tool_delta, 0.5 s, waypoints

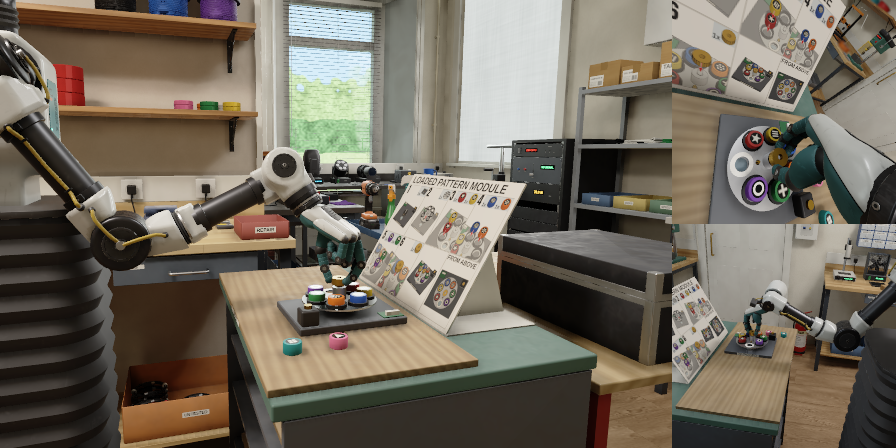R 7 227 891, -1 100 1, 97 1 -22, 20, tips 14 29 124, 25 64 126, 6 62 125, -10 41 58, -21 40 53. Base. Camera 317, 0 14 99, 100 -1 0

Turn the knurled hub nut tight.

R501500500499499629485t504514496i499492498m500495498r500500499l500501499 B500500500
